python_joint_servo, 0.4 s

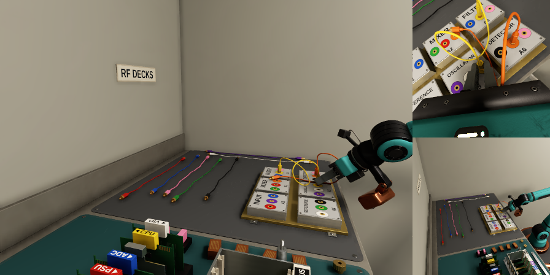R joints 7 -33 138 -31 31 -139, 464 -109 53, 67 -35 -66, -47 -88 -1, 12. Base. Camera 520 740 342, 35 -92 -19, -93 -35 -1
arm.servo_j([0.122, -0.574, 2.412, -0.533, 0.549, -2.421])
arm.gripper.move(0.012)
base.move(0.000, 0.000, 0.000)

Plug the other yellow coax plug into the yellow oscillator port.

arm.servo_j([0.119, -0.574, 2.410, -0.543, 0.558, -2.406])
arm.gripper.move(0.027)
